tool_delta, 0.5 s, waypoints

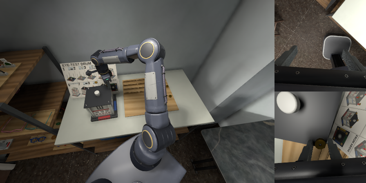R -210 562 499, 0 100 0, -49 0 87, 35. L -548 429 36, 0 100 0, 74 0 67, 110. Base. Head -42 52. Camera 1603, 0 79 62, 100 0 0

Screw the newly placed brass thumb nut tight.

R500500500500500455479 L500500500500500500500 B500500500
